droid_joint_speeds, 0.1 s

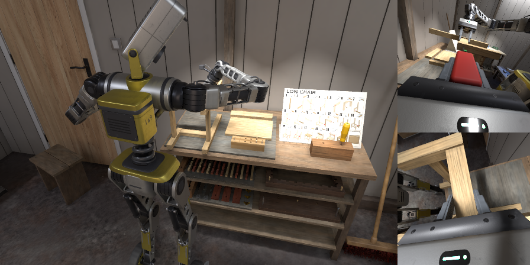R joints 77 41 -77 95 -71 70 -48, 456 -64 1035, -9 61 -79, 99 11 -3, 44. L joints 4 49 -5 92 -39 75 -88, 407 235 1027, 17 -98 3, -98 -17 2, 42. Torso joints 470. Base. Camera -750 -577 1620, 78 34 -53, 37 -93 -4

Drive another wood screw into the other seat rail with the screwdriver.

[-0.01, 0.05, 0.02, -0.02, 0.03, 0.04, -0.06, 0.69, 0.00, 0.03, 0.04, -0.08, 0.04, 0.09, -0.02, 0.71, 0.000, 0.000, 0.000, 0.00]
